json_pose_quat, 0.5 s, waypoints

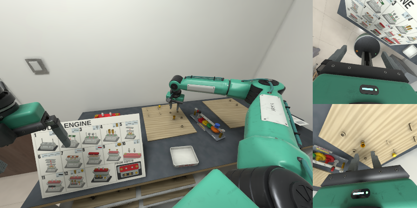R 578 -481 126, 13 -15 -98, 81 58 2, 37. L 411 122 318, 0 0 -100, 0 -100 0, 110. Base. Head -32 33. Camera 130 -49 558, 71 -44 -55, -53 -85 0
{"right": {"position": [0.578, -0.481, 0.126], "rotation": [0.092, 0.455, 0.885, -0.036], "gripper": 0.037}, "left": {"position": [0.411, 0.122, 0.318], "rotation": [0.001, -1.000, 0.000, 0.000], "gripper": 0.110}, "base": [0.000, 0.000, 0.000], "head": [-0.560, 0.576]}

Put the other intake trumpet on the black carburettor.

{"right": {"position": [0.576, -0.494, 0.078], "rotation": [0.095, 0.459, 0.882, -0.041]}, "left": {"position": [0.411, 0.122, 0.317]}}
